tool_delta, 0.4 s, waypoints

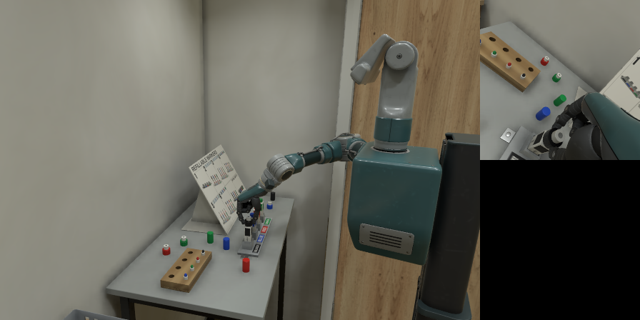R 32 503 1064, 0 100 0, -97 0 24, 10, tips 11 28 125, 21 61 126, 7 45 70, -10 42 62, -21 41 56. Base. Camera 617, 0 26 97, 100 -1 0

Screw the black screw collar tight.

R501500500501500500503t506497499i494504500m500500499r500500499l501500499 B500500500
